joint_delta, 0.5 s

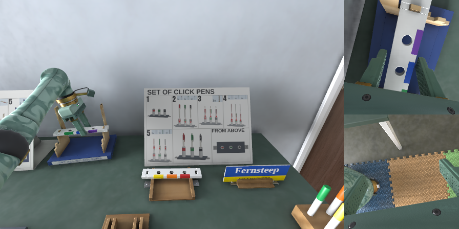R joints 63 114 -46 124 133 -69 -4, 421 -437 141, 35 24 -91, 57 -82 1, 110. L joints 84 59 -24 44 112 -137 -26, 552 626 105, 15 -18 -97, -79 -62 0, 45. Torso joints 165. Base. Head 28 27. Camera 230 44 456, 78 43 -45, 48 -88 0

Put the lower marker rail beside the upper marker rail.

R500500500500500500501500 L499546455638641428656513 B500500500
